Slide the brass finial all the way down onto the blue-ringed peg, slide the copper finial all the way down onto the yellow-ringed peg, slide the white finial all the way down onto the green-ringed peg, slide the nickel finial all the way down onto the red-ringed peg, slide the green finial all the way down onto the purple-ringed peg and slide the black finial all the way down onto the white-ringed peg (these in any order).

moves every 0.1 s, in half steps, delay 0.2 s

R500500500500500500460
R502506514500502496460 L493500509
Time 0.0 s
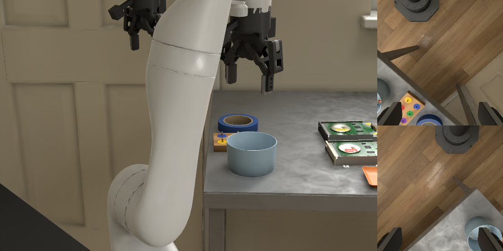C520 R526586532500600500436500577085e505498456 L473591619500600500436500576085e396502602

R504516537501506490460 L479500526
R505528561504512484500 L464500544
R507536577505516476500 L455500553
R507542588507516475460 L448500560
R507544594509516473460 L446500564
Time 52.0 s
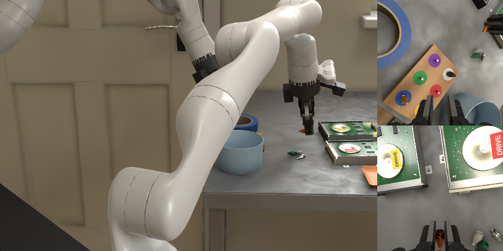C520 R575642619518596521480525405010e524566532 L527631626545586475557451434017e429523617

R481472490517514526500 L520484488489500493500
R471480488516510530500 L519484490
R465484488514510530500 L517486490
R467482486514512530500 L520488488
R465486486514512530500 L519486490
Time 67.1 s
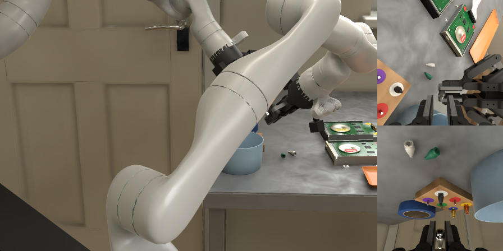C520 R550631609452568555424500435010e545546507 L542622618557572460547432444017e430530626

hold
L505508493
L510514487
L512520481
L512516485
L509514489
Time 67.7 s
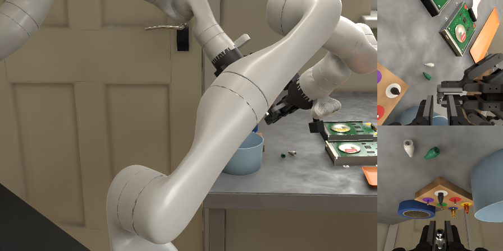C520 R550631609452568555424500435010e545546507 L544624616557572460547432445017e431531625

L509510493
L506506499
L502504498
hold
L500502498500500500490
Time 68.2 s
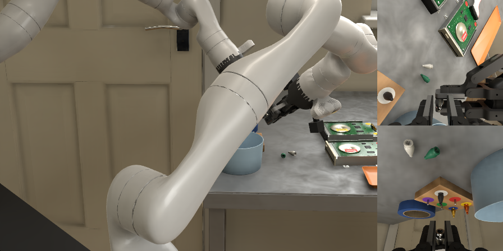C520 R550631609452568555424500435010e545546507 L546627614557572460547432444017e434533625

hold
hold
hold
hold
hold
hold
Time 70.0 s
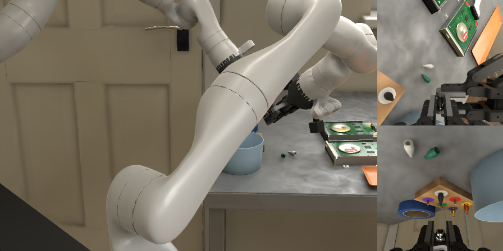C520 R550631609452568555424500435017e545546507 L546627614557572461548432444009e434533625

R512492485 L495492505
R525492475493502495500 L487490510505498505500
R534502470481504488500 L476496513518498514500
R537512476472506480500 L471502509526500519500
R540524487468506478500 L467510508528500521500
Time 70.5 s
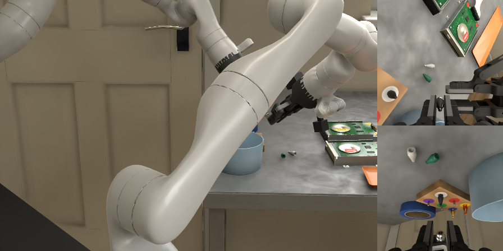C520 R553630606454570554424500435017e545544505 L544626616556574462549434443009e433531624

R538530499468506478500 L466518512527498523500
R534540504468506478500 L471518507527500523500
R527542507471506476500 L471520505529500524500
R517538508471508476500 L473522507529500526500
R509532507472508479500 L479526504527500525500
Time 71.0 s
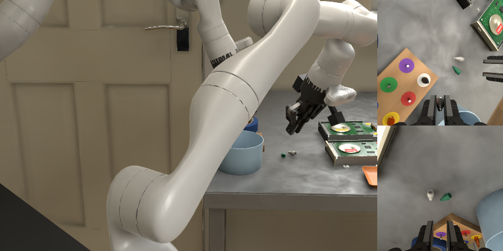C520 R563636603472590534420498440017e537549516 L536630618540590482560460430009e438524607

R503526504478506481500 L485526504527500525500
R502516502486502486500 L492522503525500523500
L496514502520500519500
R500502500 L498510502513500512500
hold
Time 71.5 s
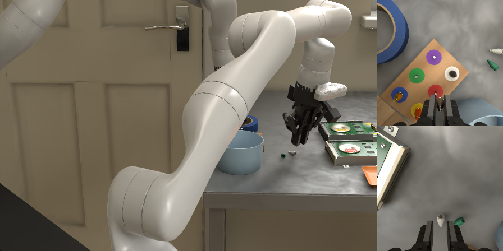C520 R566643604490598515417500445017e530561527 L531636619518598506565492425009e448527591

L500502498502500502500
hold
hold
L500500502
hold
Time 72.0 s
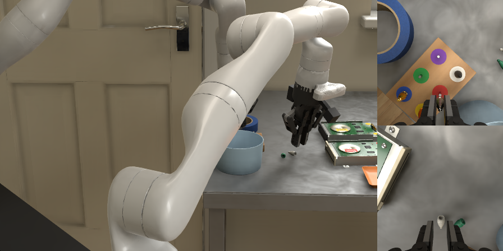C520 R566644604491598515417500445017e530561527 L530637619513599511565500424009e451529587

L500500502
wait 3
L500508500
R500502500 L500514500
R498510502 L498518498
R496520503 L500512498
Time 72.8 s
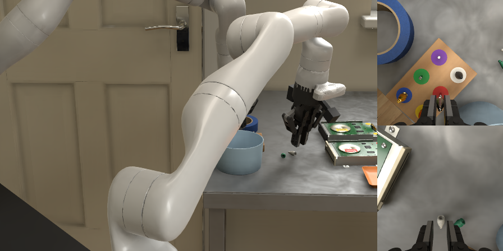C520 R566644604491598515417500445017e530561527 L530638620513599511565500424009e451529587

R495526505 L502508500
R495526505 L500506500
R496522503 L500508502
R498520504 L500510500
R500514502 L500514500
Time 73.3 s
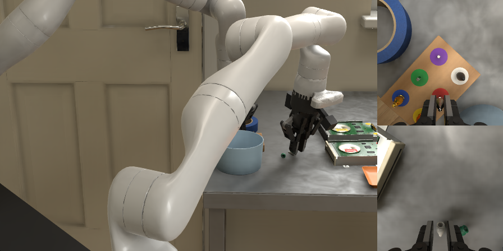C520 R565649605491599514417500445017e530563528 L530641620513599511565500424009e452531588

R500508500500502500492 L500514500
R500502502 L500512500
R500502502500500500500 L500508500
hold
R500502500
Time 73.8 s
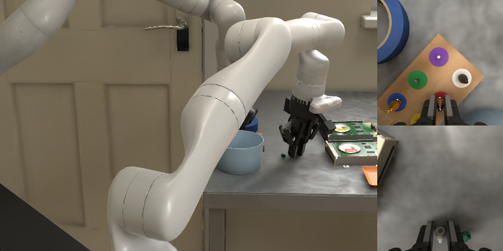C520 R565652606491599514416500445017e529564529 L530645620513599511565500424009e453532588

R502502498500500500496
hold
R502502500500500500496
R502502500500500500504
hold
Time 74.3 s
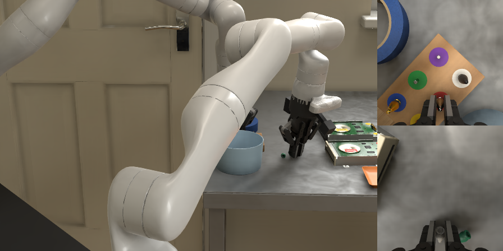C520 R565652606490598514417500445010e529565529 L530645620513599511565500424009e453532588

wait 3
L500502498
hold
hold
L500502498500500500508
hold
L500502500
hold
hold
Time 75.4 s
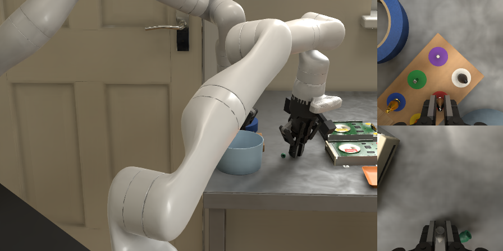C520 R565652606490598514416500445010e530565529 L530645620513599511565500424010e453532588

hold
L500488500
L500470500
L502462500495500493500
L504470500484500484500
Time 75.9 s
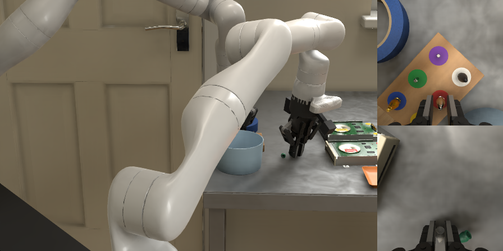C520 R565652606490598514417500445010e530565529 L530643619513599511565500424017e453532588

L504480502475500477500
L506480501471500472500
R500494498 L508478501471500472500
R502480496 L510478503471500472500
R500460500507498505500 L510478503471500474500
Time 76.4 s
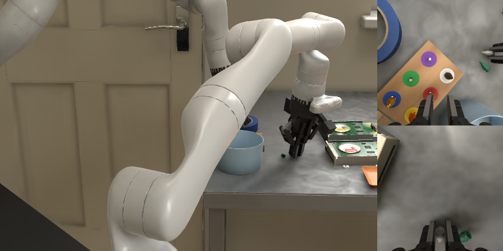C520 R565652606490598514416500445010e530565529 L532636619531595494563475427017e443525598

R494444503518494514500 L512480503469500474500
R485448504526494521500 L514482504469500474500
R475454507529494524500 L513484506469500474500
R465456510531492524500 L516482504467502474500
R460458511531492524500 L518486504467502474500
